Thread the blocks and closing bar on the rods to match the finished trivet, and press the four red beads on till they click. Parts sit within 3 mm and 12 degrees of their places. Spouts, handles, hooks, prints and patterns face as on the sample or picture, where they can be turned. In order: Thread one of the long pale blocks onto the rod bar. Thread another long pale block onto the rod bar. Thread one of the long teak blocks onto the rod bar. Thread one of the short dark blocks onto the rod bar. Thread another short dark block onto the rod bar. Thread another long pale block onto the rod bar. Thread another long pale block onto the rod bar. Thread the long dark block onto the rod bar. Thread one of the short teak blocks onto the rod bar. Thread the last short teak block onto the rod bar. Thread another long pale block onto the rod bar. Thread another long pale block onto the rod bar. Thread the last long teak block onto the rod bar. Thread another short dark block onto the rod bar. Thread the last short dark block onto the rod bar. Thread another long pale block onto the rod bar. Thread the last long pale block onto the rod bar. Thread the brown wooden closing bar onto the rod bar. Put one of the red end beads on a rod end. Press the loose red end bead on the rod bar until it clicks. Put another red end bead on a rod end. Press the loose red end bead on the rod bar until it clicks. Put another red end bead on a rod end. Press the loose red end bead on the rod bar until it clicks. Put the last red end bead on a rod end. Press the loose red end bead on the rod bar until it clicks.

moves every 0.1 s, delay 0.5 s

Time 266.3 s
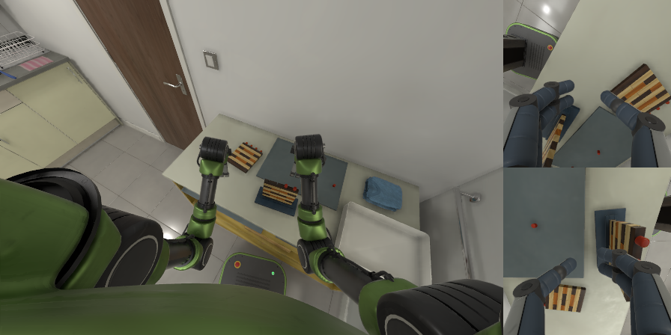C557 R551656352500600498467498406028t500477646i512522647m488522646e554651266 L470661354500600500494500600035t500527645i512475646m488475647e454656268

R526551539
R523545535502499499500
R518535527
R512523517
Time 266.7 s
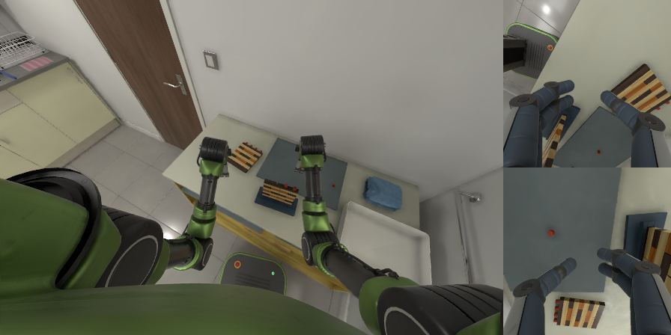C557 R562675370500600498468498405028t500477646i512522647m488522646e558648272 L470661354500600500494500600035t500527645i512475646m488475647e454656269

hold
R501504502
hold
hold
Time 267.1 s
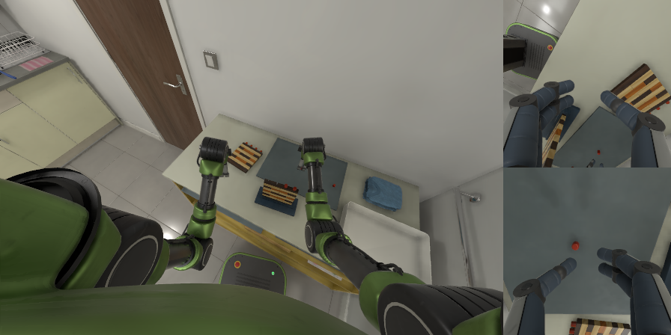C557 R570692382500600499469499405028t500477646i512522647m488522646e560644280 L470661354500600500494500600035t500527645i512475646m488475647e453656268

hold
hold
R501507499t500505500i500496500m500496500
R501514499i500495500
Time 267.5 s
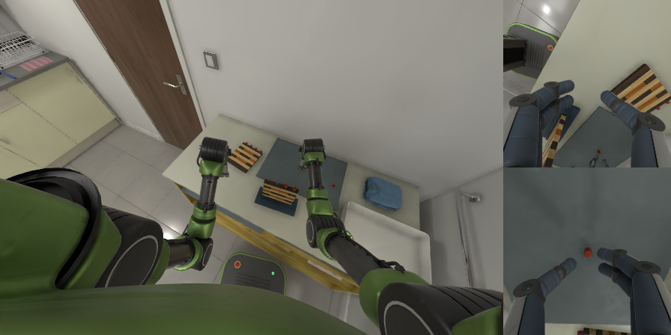C557 R572695385500600500469500405028t500477646i512522647m488522646e561644282 L470661354500600500494500600035t500527645i512475646m488475647e453656268

R501517499500501501500t500505500i500495500m500495500
R501514499t500505500i500495500m500495500
R501510499t500505500i500495500m500495500
R501506499501500500500t500505500i500495500m500495500
Rt500505500i500495500m500495500
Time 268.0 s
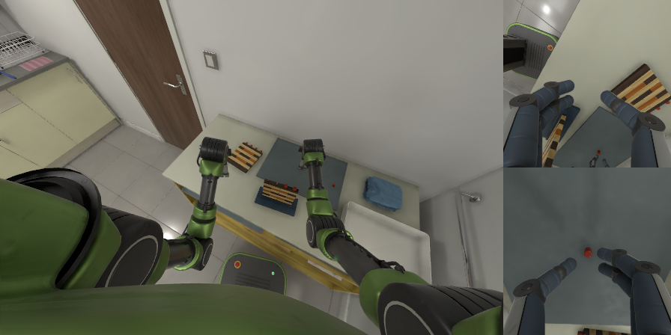C557 R572696385500600500469500405024t500479646i512520647m488521646e561644282 L470661354500600500494500600035t500527645i512475646m488475647e453656268

Rt500505500i500495500m500495500
Rt500505500i500495500m500495500
Rt500500499i500494500m500500499
Rt500502499i500496499m500499499
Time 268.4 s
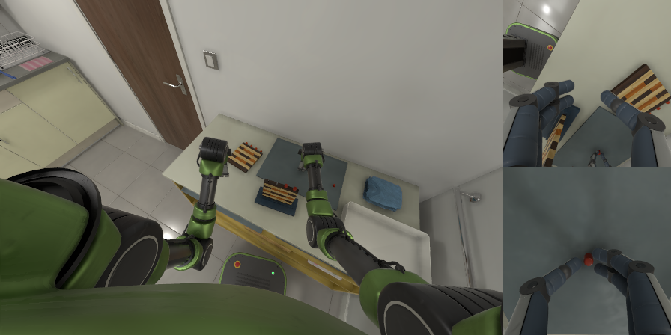C557 R572701385499600500468500405012t500485646i512514647m488515646e561644282 L470661354500600500494500600035t500527645i512475646m488475647e453656268

Rt500506498m500496499
Ri500499498
R500498499m500496499
R500489499t500504498i500497498
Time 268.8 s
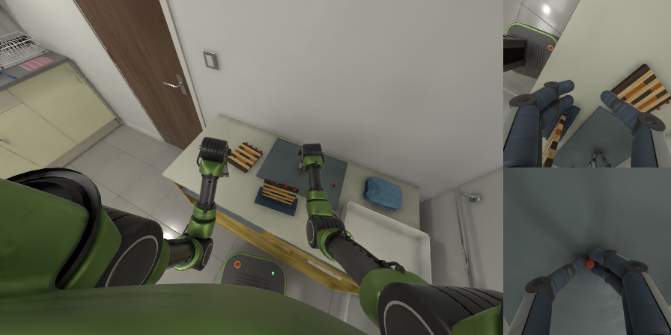C557 R572702385500600500468500405004t500489646i512510647m488511647e561644281 L470661354500600500494500600035t500527645i512475646m488475647e453656268

R499476498i500497499
R493459492
R486448484
R475445474
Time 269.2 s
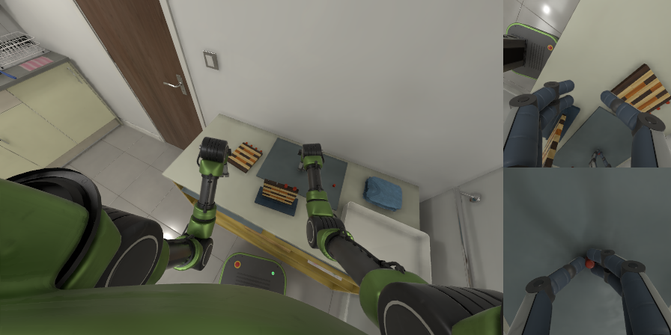C557 R572702385500600500468500405003t500490646i512509647m488512647e561644281 L470661354500600500494500600035t500527645i512475646m488475647e453656268

R467448465t500504499i500496499m500495498
R462451460499501500500
R460454457t500505498
R459456456
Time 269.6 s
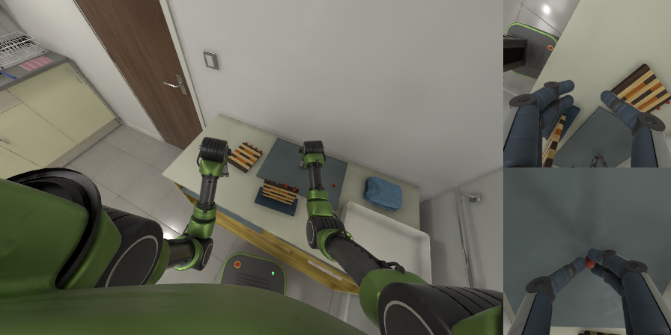C557 R571692384500600501468501405003t500490645i512509647m488511647e560645279 L470661354500600500494500600035t500527645i512475646m488475647e453656268

R459458455
R458461454499501500500
R457464452
R457472450
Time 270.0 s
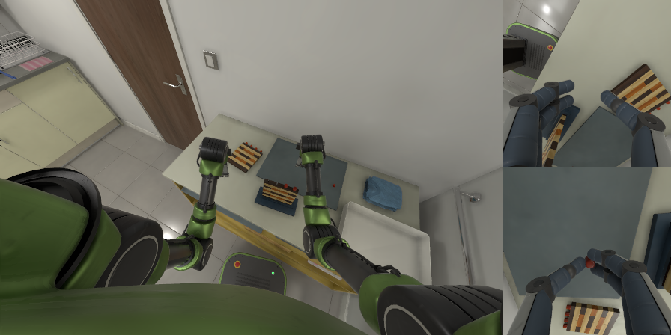C557 R560674372500600501468501405003t500490646i512509647m488511647e556648273 L470661354500600500494500600035t500527645i512475646m488475647e454656269

R458480449
R465491455
R475497466
R486501480
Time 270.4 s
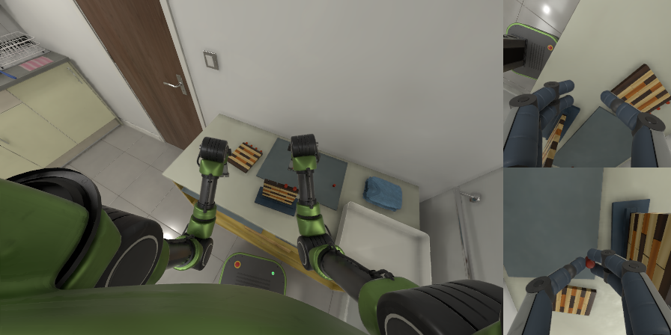C557 R547661358500600501467501406003t500490645i512509647m488511647e553650268 L470661354500600500494500600035t500527645i512475646m488475647e454656269

hold
hold
hold
hold
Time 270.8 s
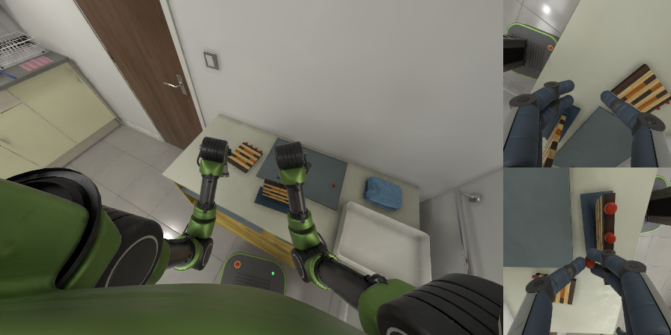C557 R532653340500600501466501406003t500490645i512509647m488511647e549653260 L470661354500600500494500600035t500527645i512475646m488475647e454656269

R500500498500501500500
R499501499499501501500
hold
R499502501498500501500
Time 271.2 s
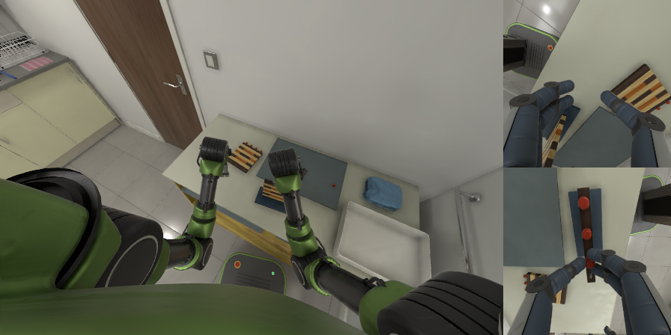C557 R530653337500600500466500406003t500490645i512509647m488511647e549653258 L470661354500600500494500600035t500527645i512475646m488475647e454656269

R499502501498500501500
R499502500498500501500
R500502499
R500503498
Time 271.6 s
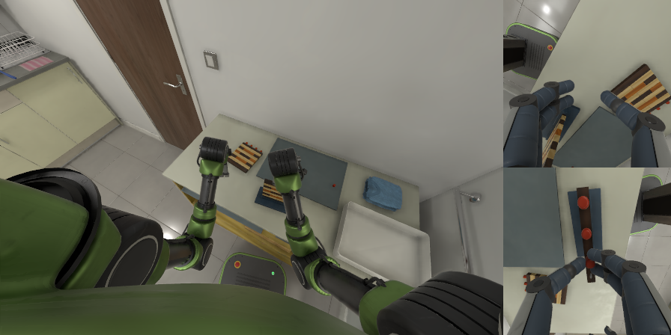C557 R529654337499600499466499406003t500490645i512509647m488511647e549653259 L470661354500600500494500600035t500527645i512475646m488475647e454656269

R500503498
R500503499
R500504499
R501505499
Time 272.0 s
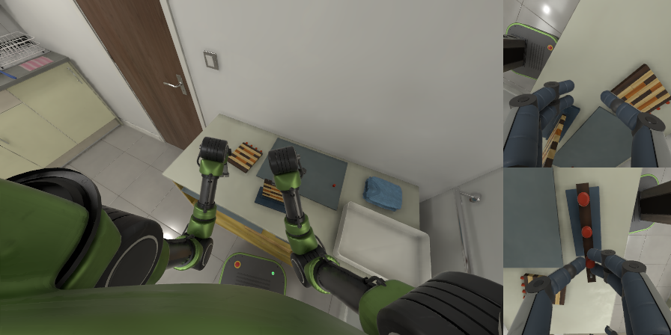C557 R529654337498600497466497406003t500490645i512509647m488511647e549652260 L470661354500600500494500600035t500527645i512475646m488475647e454656269

R500499499
hold
Rt500503499i500496498m500494498
hold
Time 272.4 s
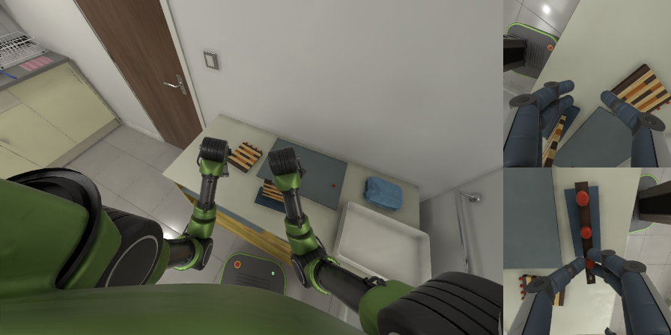C557 R529655337498600497466496406002t500490645i512509647m488511647e549653259 L470661354500600500494500600035t500527645i512475646m488475647e454656269

hold
hold
R501497499
R501496498
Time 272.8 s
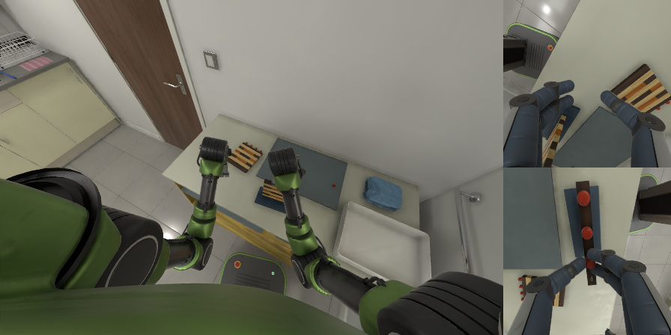C557 R529655337498600497466496406002t500491645i512509647m488511647e549653259 L470661354500600500494500600035t500527645i512475646m488475647e454656269

R498494497502500502500
R495494496503500504500
R495495496
hold
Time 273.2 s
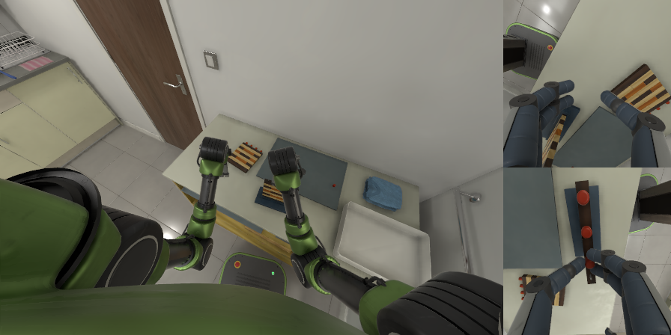C557 R529655337498600497466496406002t500490646i512508646m488511647e549653259 L470661354500600500494500600035t500527645i512475646m488475647e454656269

R499499499
hold
Ri500498499m500495498
R501500499501499500500
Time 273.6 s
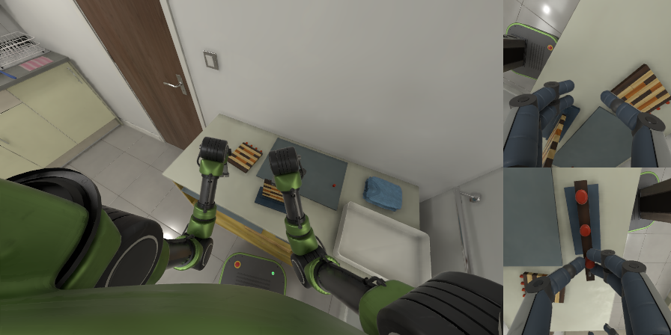C557 R528654336495600499466497406002t500490646i512508646m488511647e549653258 L470661354500600500494500600035t500527645i512475646m488475647e454656269

R502500499
R504501500
R505502500
R505504501501500500500
